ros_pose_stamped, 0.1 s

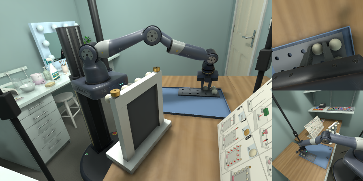R 565 461 31, -11 24 -97, 91 41 0, 28. Base. Camera 843 -413 454, -66 62 -43, 72 68 -12
pose: {position: {x: 0.5646, y: 0.4607, z: 0.0307}, orientation: {x: -0.538, y: -0.833, z: -0.071, w: 0.109}}
gripper: {position: 0.0282}
base: {forward: 0.0000, left: 0.0000, turn_left: 0.000}

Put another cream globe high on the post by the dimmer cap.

pose: {position: {x: 0.5646, y: 0.4610, z: 0.0386}, orientation: {x: -0.538, y: -0.833, z: -0.072, w: 0.109}}
gripper: {position: 0.0004}
base: {forward: 0.0001, left: 0.0000, turn_left: 0.000}
